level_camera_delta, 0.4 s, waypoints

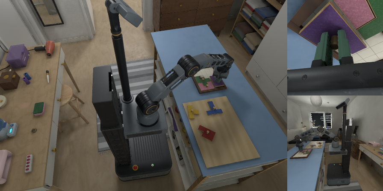R 505 1019 878, 0 100 0, -94 0 33, 13. Base. Camera 1070, -3 81 59, 100 3 0

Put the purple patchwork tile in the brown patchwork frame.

R501502499500500500487 B500500500
